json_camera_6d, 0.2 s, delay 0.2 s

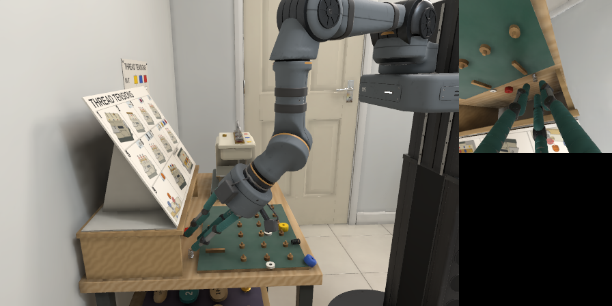R -74 192 671, -64 68 36, 16 57 -81, 26. Base. Camera 413, -2 -96 -26
{"arm": {"position": [-0.074, 0.192, 0.671], "rotation": [0.756, 0.458, 0.468, 0.157, 0.567, -0.809], "gripper": 0.026}, "base": [0.000, 0.000, 0.000]}

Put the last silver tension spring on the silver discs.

{"arm": {"position": [-0.081, 0.197, 0.674], "rotation": [0.769, 0.442, 0.461, 0.165, 0.559, -0.813], "gripper": 0.026}, "base": [0.000, 0.000, 0.000]}
